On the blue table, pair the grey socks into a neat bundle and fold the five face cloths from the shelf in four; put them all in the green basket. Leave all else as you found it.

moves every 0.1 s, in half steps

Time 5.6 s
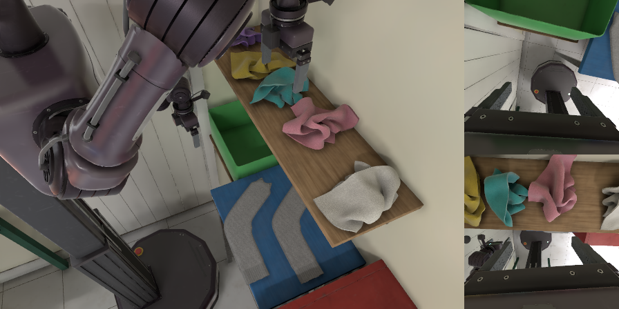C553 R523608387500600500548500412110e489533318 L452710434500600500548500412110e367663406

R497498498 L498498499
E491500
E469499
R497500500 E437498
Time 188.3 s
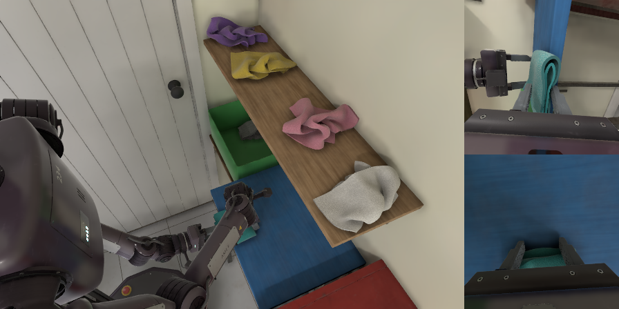C553 R507751368522597509537500407063e464674284 L483750358592517536484599494028e364684344

L498500499500500500490
L498500499500500500493
L498500499500500500495
L499498497500500500495
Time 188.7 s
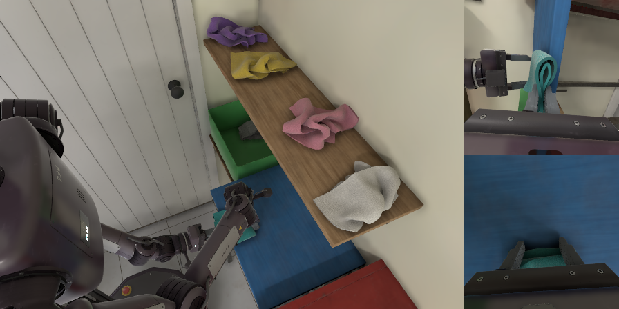C553 R507751368522597509537500407063e464674284 L483750358592517536484599494010e364684344

L499498497500500500495
L498498499501500498491
L498500499501500498495
L498500499500500500495
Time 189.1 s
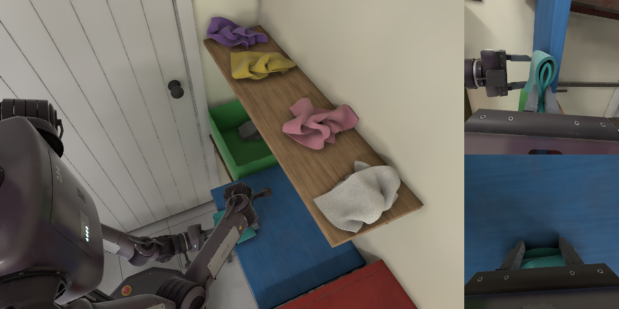C553 R507751368522597509537500407063e464674284 L483750358592517536485599494013e364684344

L498498499500500500494
L498498499500500500494
L498498499500500500494
L498500499500500500495
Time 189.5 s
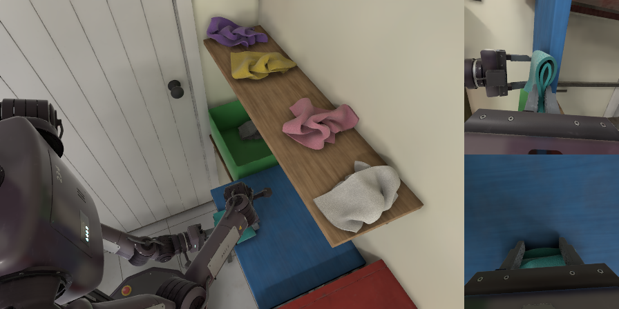C553 R507751368522597509537500407063e464674284 L483750358592517536484599493011e363684344

L498500499500500500495
L500498500501500498495
hold
hold
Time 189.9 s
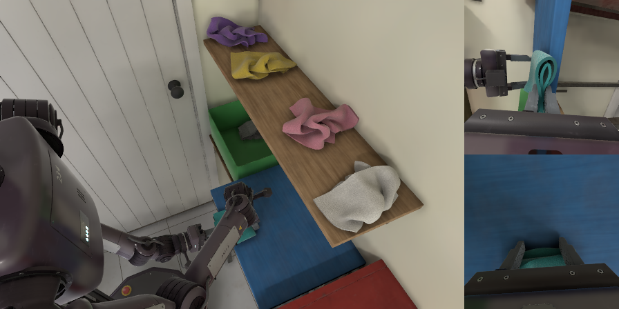C553 R507751368522597509537500407063e464674284 L483750358592517536485599494010e364684344

R503482499501500498500
R507466499501500496500
R512448496500502494500
R516438493501502492500 L497496497
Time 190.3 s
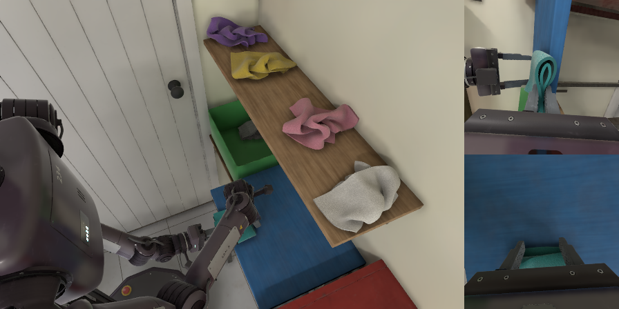C553 R509744368525596509537500407063e464674282 L483750358592517536485599494010e364684344

R515434489504500491500e508502480
R511436483504500491500 L498494499
R510440476505500487500 L500488500
R508444469506500485500 L498482499502500501500e490496494
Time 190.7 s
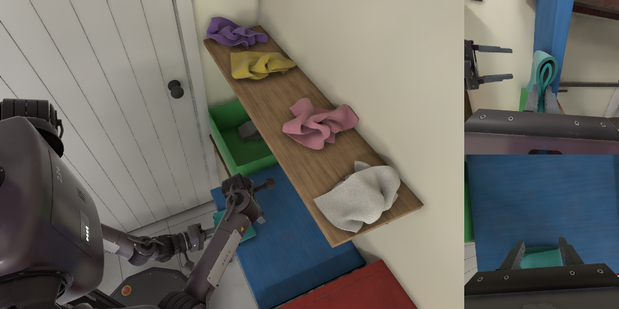C553 R512730364533594513537500407063e465676276 L483749358592517536484599493010e363684344

R508446458507500483500 L497472501e485494494
R509444452507500483500 L497466503500500500500
R506448448505500483500 L499462504
R506450447505500483500 L498460506
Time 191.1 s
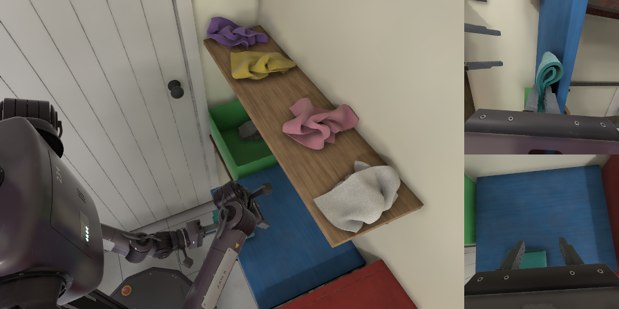C553 R514718354544588517537500407063e464678263 L482742359591518536483598494010e358682343

R506450448507500483500 L498458506
R507452451507500483500 L498458506
R507452455506500485500 L498458510500500500500
R505452461505500487500 L498458516499500504500
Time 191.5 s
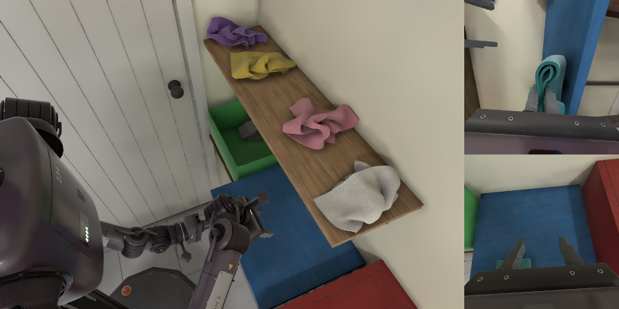C553 R516708343555581522537500407063e465677249 L482733361591518536483598494010e354681345

R504454463505502487500 L498456527498500506500
R504454463503502486500 L498452536497500507500
R504454463503500488500 L498450547497500507500
R506454464504500489500 L499448556497500507500
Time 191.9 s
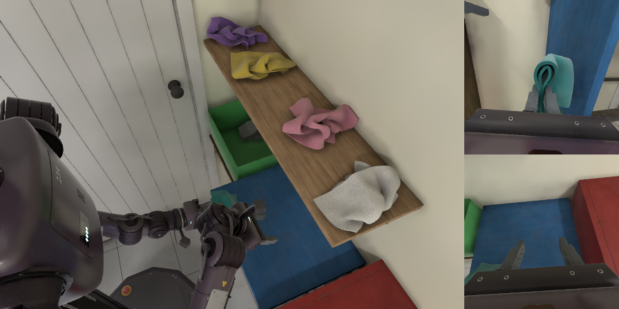C553 R517697335562575524537500407063e465675240 L482723368590524536477597491010e349679348

R505456465504500489500 L501450561496500509500
R504458469505500487500 L502450565496498509500e496500520
R502460473505500487500 L504456566496500509500e502504522
R504458474504500489500 L506464567496500509500
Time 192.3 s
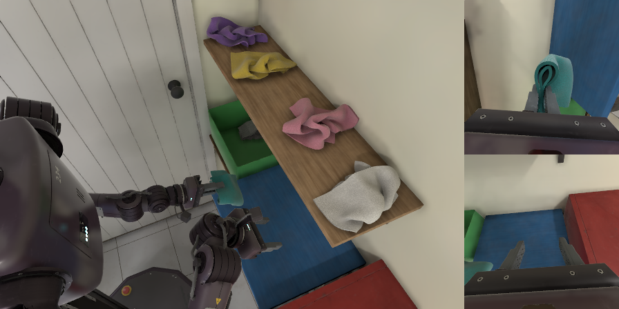C553 R518688328569568527537500407063e466670230 L483713382588531535471595489010e347679353

R504460480504500489500 L508472566496500509500
R503464488503500488500 L509480564496500509500
R503464493503500488500 L510490560496500511500
R500466494504500491500 L512496556495500513500
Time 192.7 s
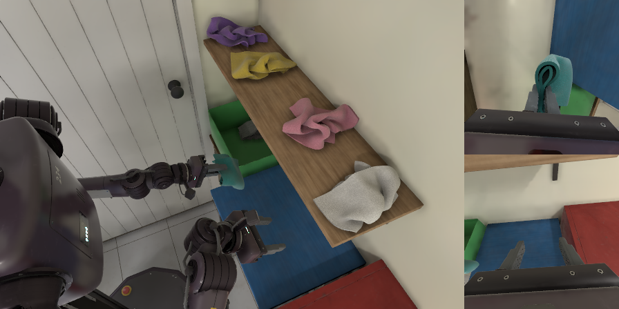C553 R519680325574561529537499407063e469665225 L486708396586539534464592486010e350682361

R500466494503500493500 L514498555495500513500
R500468494502500494500 L518500557495500513500
R500470496502500494500 L522500558495500513500
R501468496503500493500 L526500560495500513500
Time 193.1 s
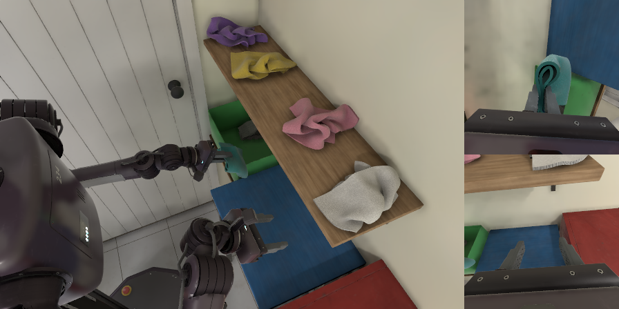C553 R520674324577557530537500407063e468665224 L490708409582548533456588483010e357685369

R501468496503500493500 L528498559494500515500e556514531
R501472496503500493500 L530500559494500515500
R500474496503500493500e520480497 L533500558495500513500
R499474497503500493500e517484500 L533500558495500513500
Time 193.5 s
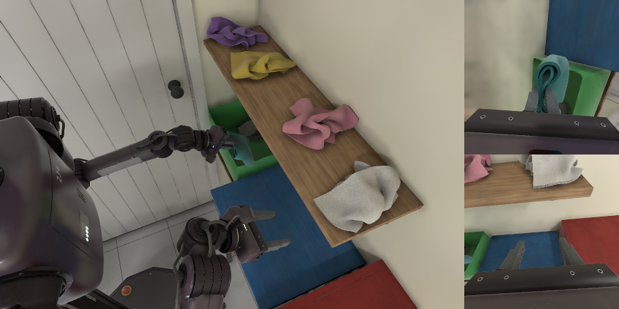C553 R521667323580551531537500407063e471661222 L498709422576557531447582479010e370687377

R499476497503500493500 L532500556495500513500
R499480497502500494500 L530500549496500511500
R498484499501500496500 L522498537497500507500
R498490499 L514498525498500506500
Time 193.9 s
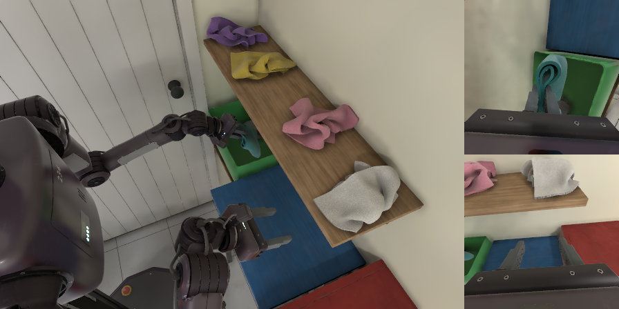C553 R521663323582548532537500407063e473658221 L504709433572563529441578477010e383687383

R496492499501500498500 L504498510
R496496499
hold
hold
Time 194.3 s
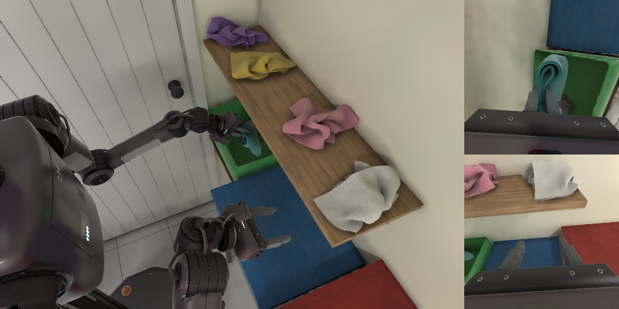C553 R521663323582547532537500407063e473658221 L505709435571564529440577477010e384687384

hold
L498498499499500502500
L498498499
hold
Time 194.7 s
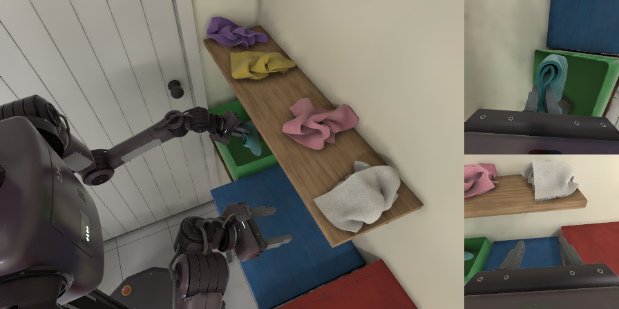C553 R521663323582547532537500407063e473658221 L505709435571564528440577477010e385687384

hold
hold
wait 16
L507502509499500504500
L515504521497500507500
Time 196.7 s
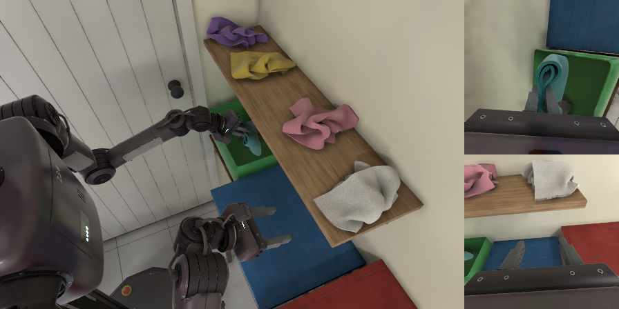C553 R521663323582547532537500407063e473658221 L507709436570566528439576476010e386686385

L526506532496500511500
L534510539495500513500
L539512537495500513500
L539514531495500513500
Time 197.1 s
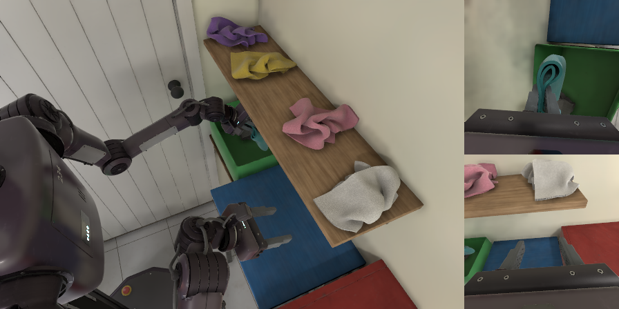C553 R521663323582547532537500407063e473658221 L515712444564573525433569473010e398683391

L542518523494500515500
L543520522494500515500
L540520518495500513500
L535520514495500513500
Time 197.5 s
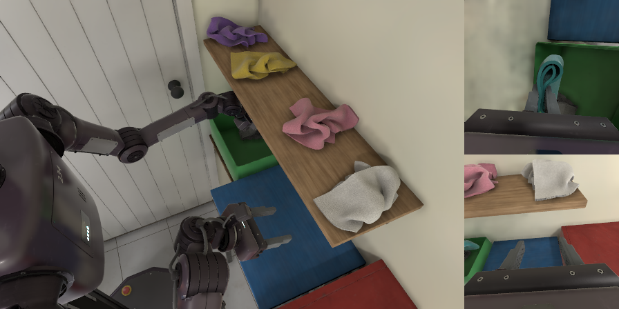C553 R521663323582547532537500407063e473658221 L524717449556580522426560471010e412675396

L526516510496500509500
L515508506498500506500
L504504501499500504500
hold
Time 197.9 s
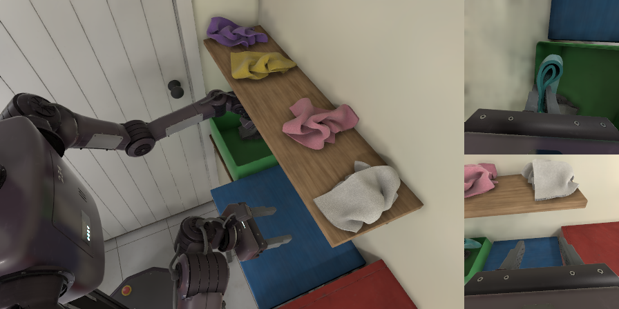C553 R521663323582547532537500407063e473658221 L528720451553582521424557470010e419671399

hold
hold
L498498499
hold
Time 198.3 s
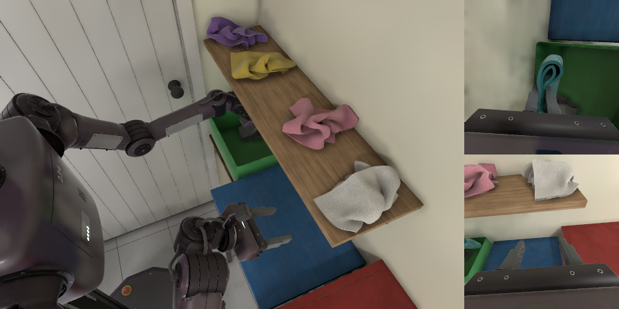C553 R521663323582547532537500407063e473658221 L528720451553582521424557470010e419670399

R498500499 L498500499
R498510499e506506500 L496508499e507508494
R498524499e504524501 L496520499e507524494
R499536497e504536501 L499536497e506534500
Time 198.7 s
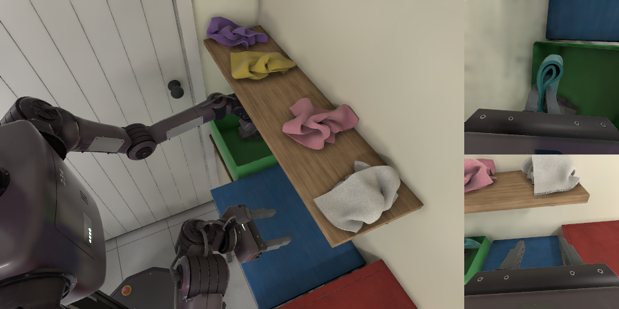C553 R521667323582547532537500407063e473660221 L528723451553582521424557470010e419673398

R499546497e512526496 L498546499e506536502
R498552499e518510492 L498552499e506538502
R498546499e510524496 L498544499e506536502
R496538499e501542503 L496536499e506538502
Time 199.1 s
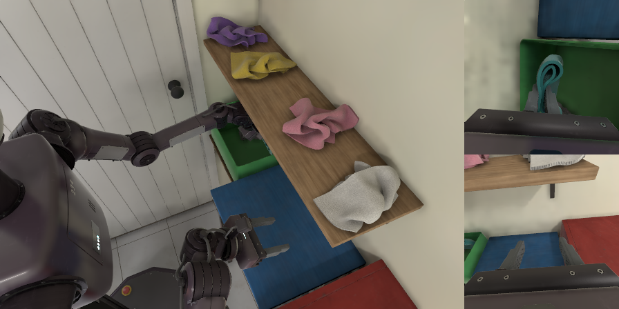C553 R521678323582547532537499407063e476665219 L528734451553582521424557470010e419683398

R496540499e504540501 L496538499e504536501
R496540499e504538501 L497540497e506536502
R498538499e499546504 L498538499e506536502
R498538499e499548504 L498536499e506536502
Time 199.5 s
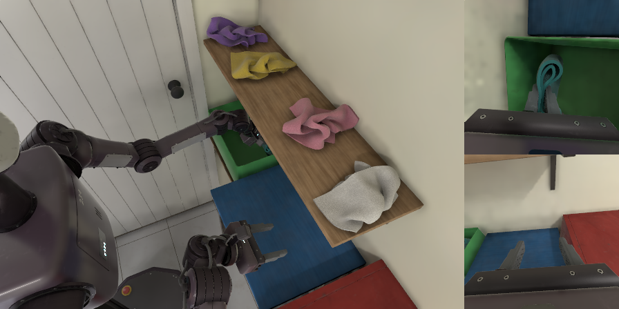C553 R521687323582547532537500407063e476674219 L528743451553582521424557470010e419692398

R498540499e504540501 L498540499e506536502
R498538499e501542503 L498538499e506536500
R498532499e493556508 L497532497e504538500
R498522499e483568515 L497520497e504534501
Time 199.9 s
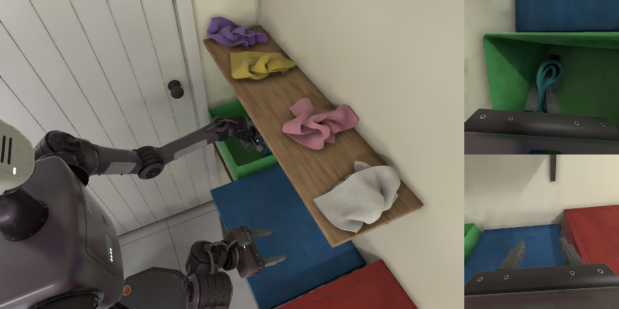C553 R521695323582547533537500407063e475685220 L528752451553582521424557470010e419701398

Re489542511
hold
L498498499
hold
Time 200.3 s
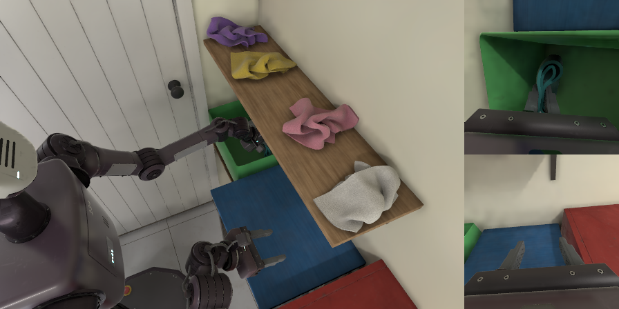C553 R521695323582547532537500407063e473690221 L528752451553582521424557470010e419703398

hold
hold
hold
hold
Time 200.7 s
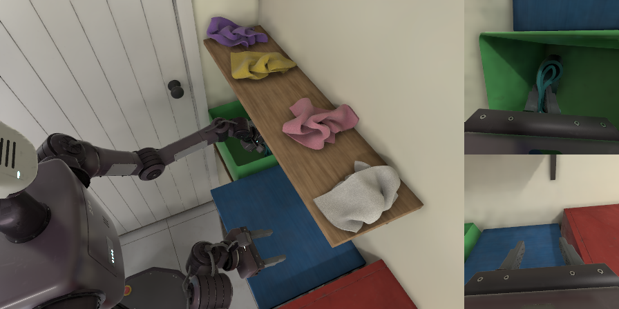C553 R521695323582547532537500407063e473690221 L528752451553582521424557470010e419703398

hold
hold
hold
hold
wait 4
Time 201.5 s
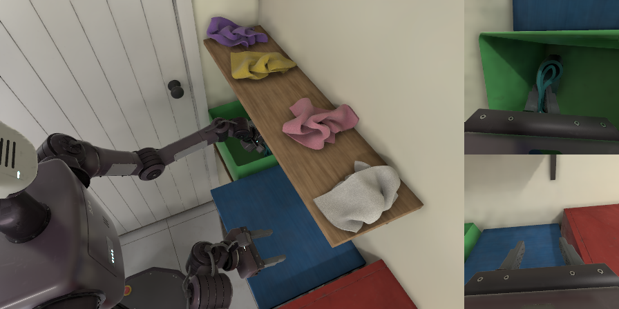C553 R521695323582547532537500407063e473690221 L528752451553582521424557470010e419703398

L493504497498500506500
L487510495496500511500
L480518492493500519500
L476522490491500522500
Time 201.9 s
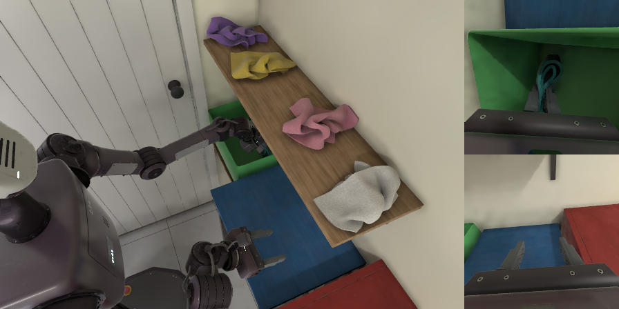C553 R521695323582547532537500407063e473690221 L526755450547586518420550468010e421702398

L474526490491500522500
L474524490493500523500
L472526489494500521500
L472524489492500520500
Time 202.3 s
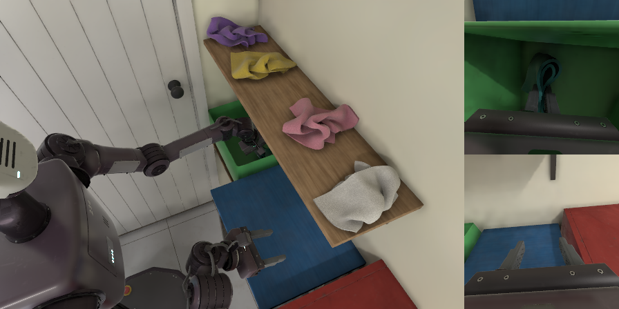C553 R521695323582547532537500407063e473690221 L521761448532594513413535466010e424699399

L472524489492500520500
L476522490493500519500
L476526490493500517500
L478524491494500515500
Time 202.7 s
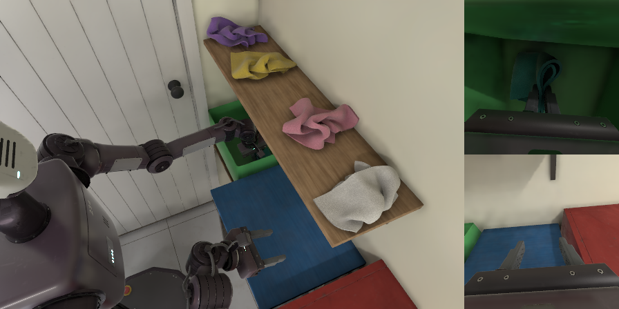C553 R521695323582547532537500407063e473690221 L516767446519598508409521464010e428695400

L480524490495500513500
L484520491495500513500
L487514495496500509500
L489508496498500506500
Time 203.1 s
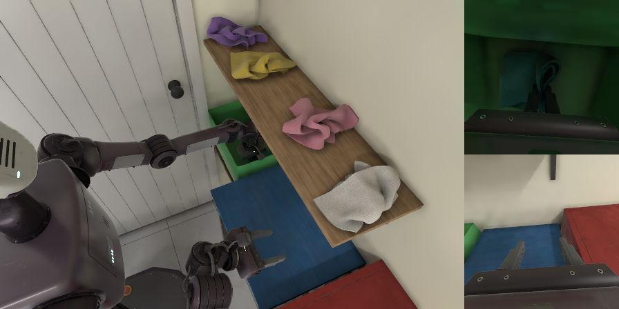C553 R521695323582547532537500407063e473690221 L513772445511599504408512464010e432690401

hold
R496498499
hold
L495498496
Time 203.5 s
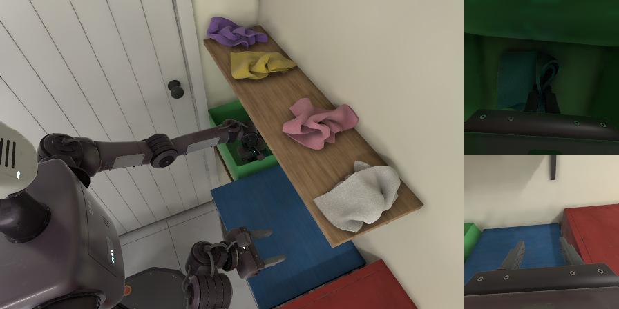C553 R521695323582547532537500407063e473690221 L512773445510599504408511463010e432690401

hold
hold
L493496495
hold
L493496495
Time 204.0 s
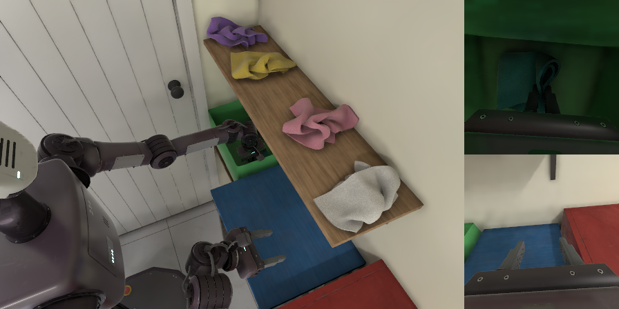C553 R521695323582547532537500407063e473690221 L512772445510599504408511464010e431691401

hold
hold
L496496499499500502500
L496496499500500500540
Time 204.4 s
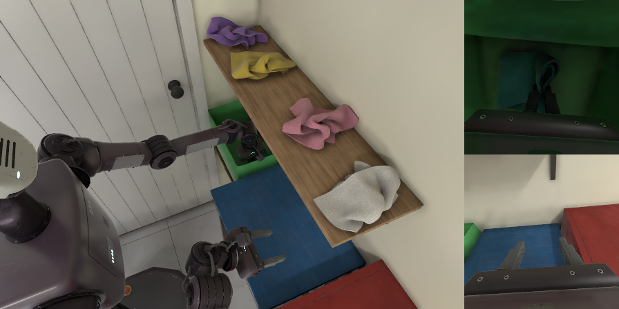C553 R521695323582547532537500407063e473690221 L512772445510599504408511463010e431691401

L495494496500500500540
L493492495499500502540
L494488498499500502540
L494490498499500504540
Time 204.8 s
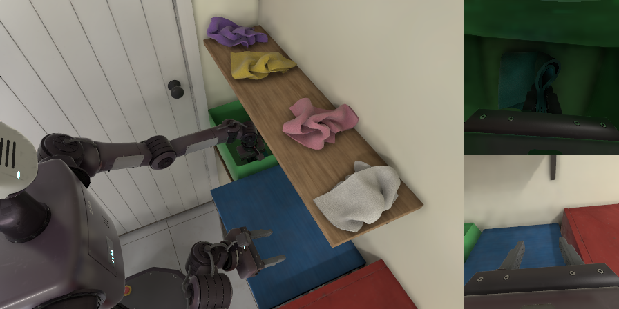C553 R521695323582547532537500407063e473690221 L512771444510599504408511463022e431692401

L494490498499500504534
L497490497
L495490496
hold
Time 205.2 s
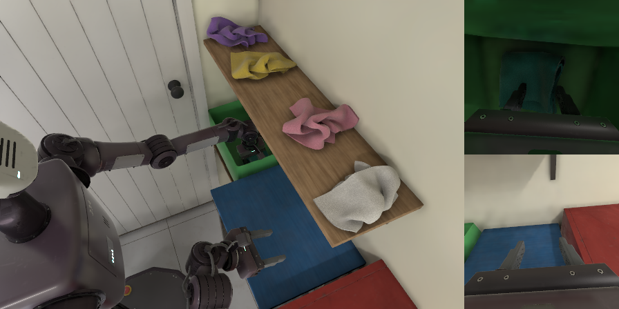C553 R521695323582547532537500407063e473690221 L511770444508600503407509463056e431691401

L496494499
hold
hold
hold
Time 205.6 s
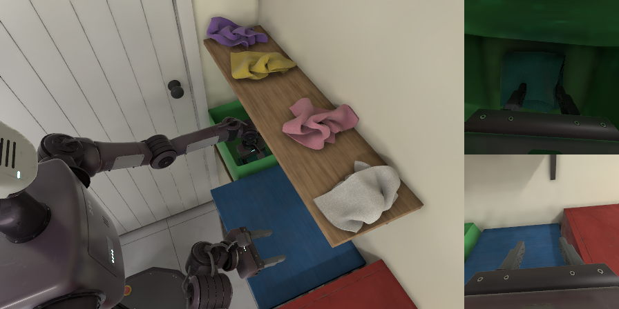C553 R521695323582547532537500407063e473690221 L511769444508600503407509463056e431691401

L496486499
L496470499503500499500
L497456501503500497500
L499446504502500494500
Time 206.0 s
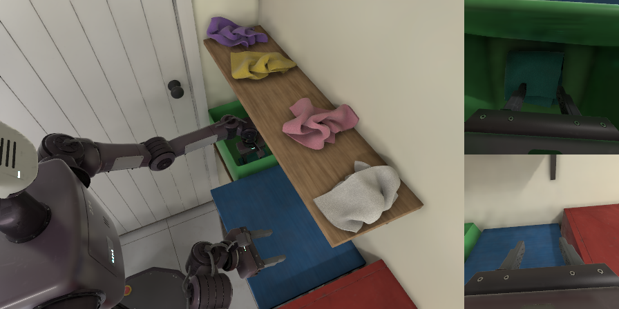C553 R521695323582547532537500407063e473690221 L511764445509599505407510463056e429693401

L501442507503500493500
L504442510504500491500
L505448515502500490500
L504454517501500492500
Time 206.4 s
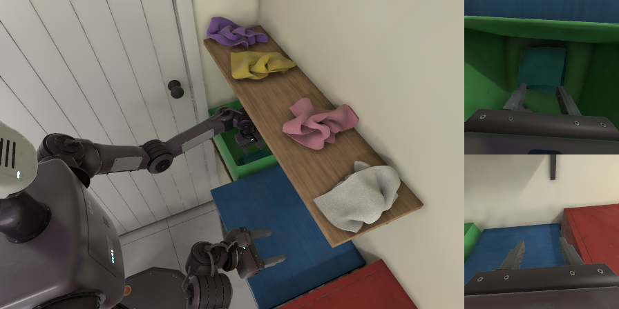C553 R521695323582547532537500407063e473690221 L512752447516599507408517464056e427696400

L506466513502500494500
L503476510501500496500
L500488504501500498500
hold
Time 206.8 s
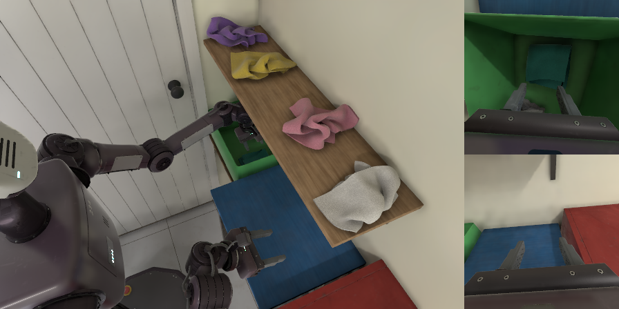C553 R521695323582547532537500407063e473690221 L514747450519598508409520464056e428695401

hold
L496498499
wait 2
Le504488512
Le504480521
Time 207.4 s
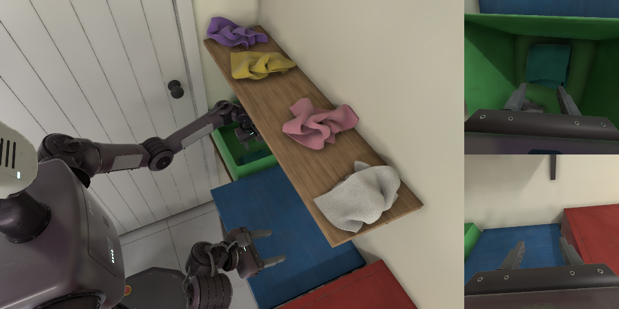C553 R521695323582547532537500407063e473690221 L514747450519598508409520464056e428694402

L498496499e504476523
L499486497500496496500e500490511
L497472497500492489500
L494460493501488486500
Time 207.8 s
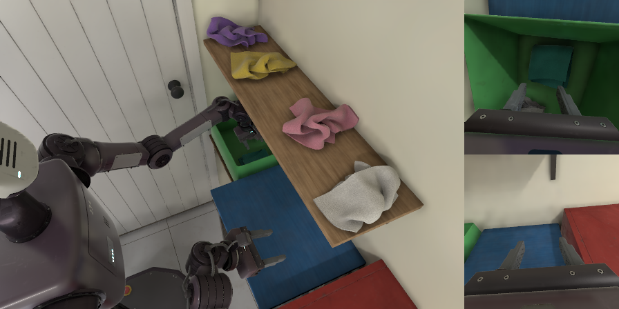C553 R521695323582547532537500407063e473690221 L513743450523597509412525460056e427694403

L491448494501482481500
L488448493501480477500
L487452490501480477500
L483460489500480478500
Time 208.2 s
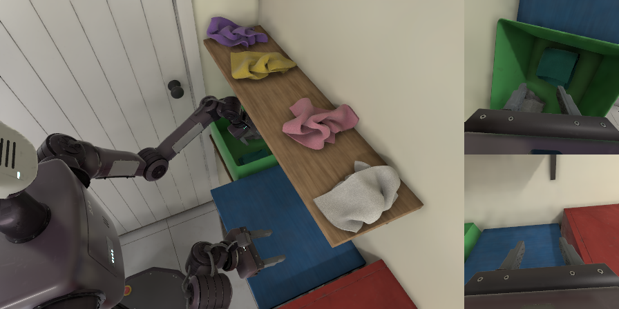C553 R521695323582547532537500407063e473691221 L511732448538591515424540448056e422702397

L480464490500480478500
L480470486496480479500
L477472482493480480500
L473474476493480480500
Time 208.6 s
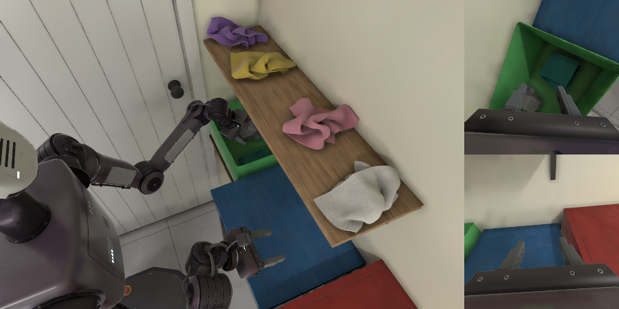C553 R521695323582547532537500407063e473691221 L506726445549585519440548436056e418709388

L470476473491480479500
L467478470490480481500
L464480466492480482500
L461482463493480480500
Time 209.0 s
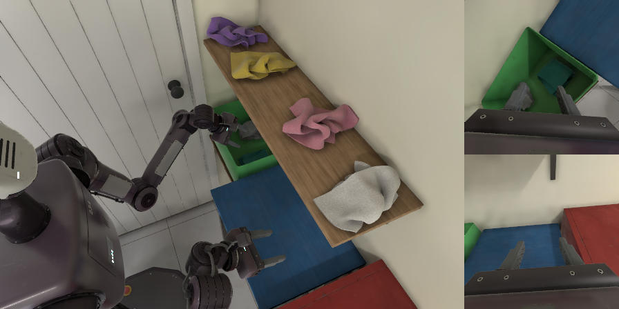C553 R521695323582547532537500407063e473691221 L499722438558578522459552425056e413715376

L457484461491480479500
L457488461490482481500
L461492463493484484500
L469494470496488488500
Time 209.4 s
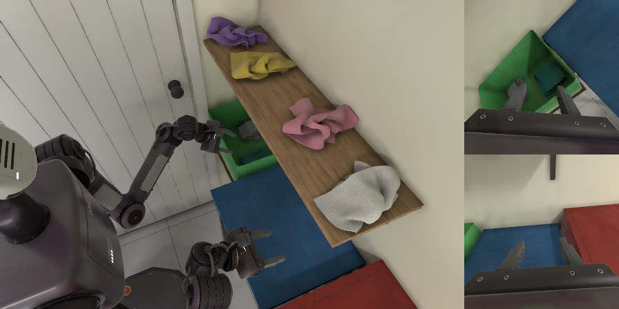C553 R521695323582547532537500407063e473691221 L491719430565571526477552418056e404719363

L478496480497492490500
L489498489
L497500497498500499500
hold
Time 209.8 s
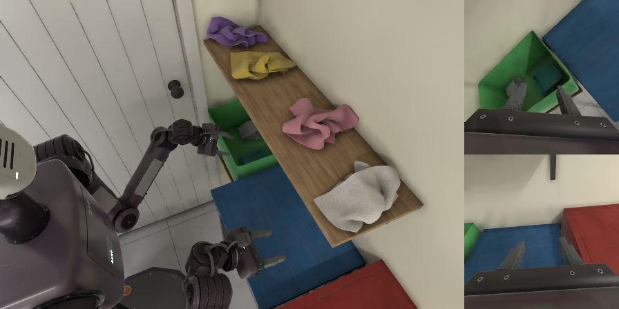C553 R521695323582547532537500407063e473690221 L489719428567569527480551416056e399720360

hold
L496498500
hold
R498496499e504492500 L498496499e492500514
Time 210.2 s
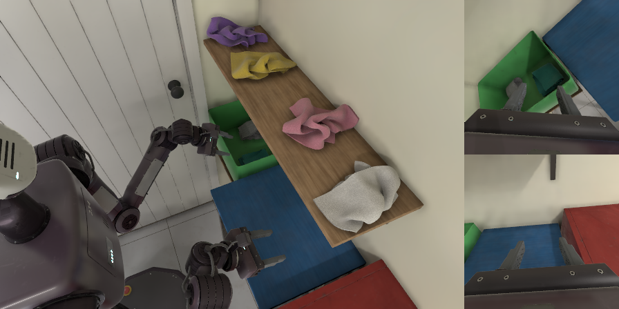C553 R521695323582547532537500407063e473690221 L489719428567569527480551416056e399720359

R498488499e504482500 L498486499e492490514
R498472499e504472501 L497474501e497476507
R498458499e499466504 L497460501e501462503
R496448499e493474508 L498448499e508456501
